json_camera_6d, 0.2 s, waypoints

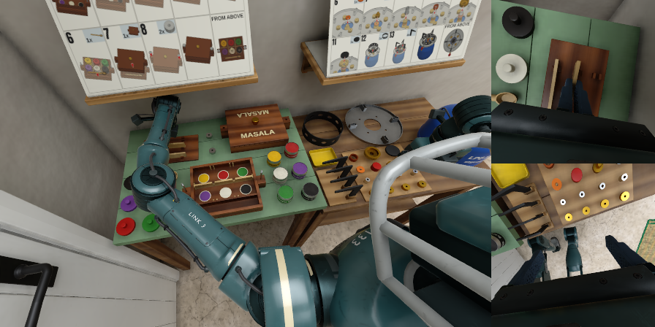R 463 19 606, 3 54 84, 100 -6 1, 110. L -317 -69 815, -40 52 75, -8 -84 54, 5. Base. Camera 686, -3 -54 -84
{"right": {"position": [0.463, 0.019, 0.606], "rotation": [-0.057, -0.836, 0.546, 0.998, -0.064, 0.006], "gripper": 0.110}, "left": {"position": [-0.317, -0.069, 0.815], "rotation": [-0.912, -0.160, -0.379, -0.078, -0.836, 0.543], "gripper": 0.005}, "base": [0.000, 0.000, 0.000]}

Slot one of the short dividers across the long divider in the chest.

{"right": {"position": [0.462, 0.019, 0.606], "rotation": [-0.057, -0.836, 0.545, 0.998, -0.065, 0.006], "gripper": 0.110}, "left": {"position": [-0.288, -0.021, 0.760], "rotation": [-0.877, -0.435, -0.205, 0.284, -0.813, 0.509], "gripper": 0.000}, "base": [0.000, 0.000, 0.000]}
